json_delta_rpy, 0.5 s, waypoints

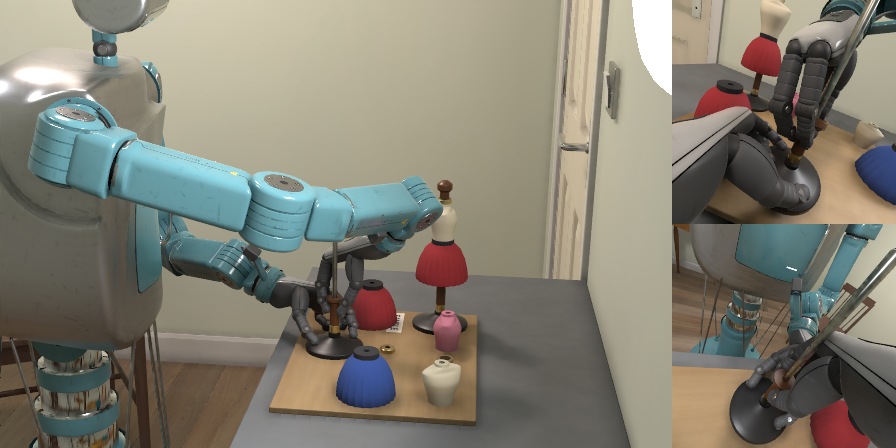R 451 -61 862, -18 -17 -97, -75 66 2, 8, tips 15 36 124, 24 58 124, 6 59 124. L 446 -57 811, 37 -79 -49, -91 -42 0, 35, tips 15 -12 124, 15 -81 126, 6 -43 74. Base. Camera 453 -1709 1504, 0 96 -29, 100 0 1

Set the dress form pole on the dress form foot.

{"right": {"position": {"x": -1.0, "y": -2.7, "z": -2.3}, "rotation": {"roll": 0.3, "pitch": -0.2, "yaw": -58.7}, "grip": 0.00, "thumb": {"thumb_x": 1.9, "thumb_y": 15.5, "thumb_z": -5.4}, "index": {"index_x": -1.5, "index_y": -7.0, "index_z": -2.6}, "middle": {"middle_x": -0.5, "middle_y": -7.3, "middle_z": -3.4}}, "left": {"position": {"x": -0.4, "y": 0.7, "z": -6.3}, "rotation": {"roll": 0.7, "pitch": 0.2, "yaw": 0.1}, "grip": 0.32, "thumb": {"thumb_x": -7.6, "thumb_y": -3.0, "thumb_z": -0.3}, "index": {"index_x": -0.1, "index_y": 2.6, "index_z": 0.4}, "middle": {"middle_x": 0.0, "middle_y": 0.0, "middle_z": 0.1}}, "base": {"forward": -0.1, "left": 0.2, "turn_left": 0.0}}
